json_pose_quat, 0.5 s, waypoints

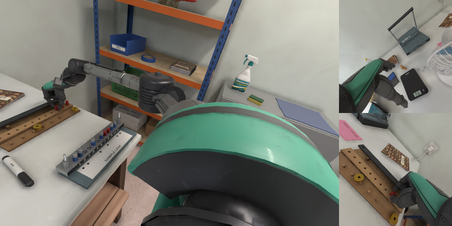R 671 -493 792, 5 1 -100, 97 22 5, 3, tips 15 34 124, 15 61 125, 7 44 74, -10 40 66, -22 39 60. L 516 242 1132, 0 0 -100, -100 0 0, 96, tips 15 12 123, 21 -106 124, 4 -106 125, -13 -107 122, -28 -104 102. Base. Head -72 30. Camera 129 -86 1226, 15 -82 -55, -93 -31 22
{"right": {"position": [0.671, -0.493, 0.792], "rotation": [0.017, 0.624, 0.781, 0.018], "gripper": 0.003, "thumb": [0.015, 0.034, 0.124], "index": [0.015, 0.061, 0.125], "middle": [0.007, 0.044, 0.074], "ring": [-0.010, 0.040, 0.066], "little": [-0.022, 0.039, 0.060]}, "left": {"position": [0.516, 0.242, 1.132], "rotation": [0.001, -0.707, 0.707, -0.001], "gripper": 0.096, "thumb": [0.015, 0.012, 0.123], "index": [0.021, -0.106, 0.124], "middle": [0.004, -0.106, 0.125], "ring": [-0.013, -0.107, 0.122], "little": [-0.028, -0.104, 0.102]}, "base": [0.000, 0.000, 0.000], "head": [-1.255, 0.524]}

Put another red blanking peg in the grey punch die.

{"right": {"position": [0.668, -0.492, 0.815], "gripper": 0.000, "thumb": [0.016, 0.044, 0.122], "index": [0.017, 0.051, 0.123], "middle": [0.007, 0.044, 0.071], "ring": [-0.010, 0.040, 0.063], "little": [-0.021, 0.040, 0.057]}, "head": [-1.254, 0.524]}
